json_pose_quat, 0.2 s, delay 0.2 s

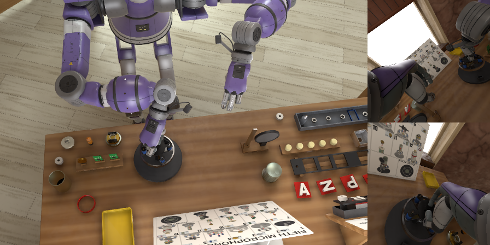R 540 -14 112, 3 1 -100, 79 -61 1, 5, tips 17 33 106, 18 60 108, 6 45 63, -10 43 56. L 473 235 242, 19 -7 -98, -92 34 -20, 25, tips 14 -27 124, 24 -67 125, 6 -67 125, -10 -40 66. Base. Camera 988 -22 1147, -45 10 -89, 17 99 3
{"right": {"position": [0.540, -0.014, 0.112], "rotation": [0.000, 0.898, 0.439, 0.015], "gripper": 0.005, "thumb": [0.017, 0.033, 0.106], "index": [0.018, 0.060, 0.108], "middle": [0.006, 0.045, 0.063], "ring": [-0.010, 0.043, 0.056]}, "left": {"position": [0.473, 0.235, 0.242], "rotation": [0.058, -0.566, 0.818, -0.083], "gripper": 0.025, "thumb": [0.014, -0.027, 0.124], "index": [0.024, -0.067, 0.125], "middle": [0.006, -0.067, 0.125], "ring": [-0.010, -0.040, 0.066]}, "base": [0.000, 0.000, 0.000]}

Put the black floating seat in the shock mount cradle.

{"right": {"position": [0.540, -0.014, 0.111], "gripper": 0.008, "thumb": [0.017, 0.030, 0.106], "index": [0.018, 0.063, 0.108]}, "left": {"gripper": 0.048, "thumb": [0.014, -0.015, 0.124], "index": [0.024, -0.078, 0.125], "middle": [0.006, -0.079, 0.125]}}
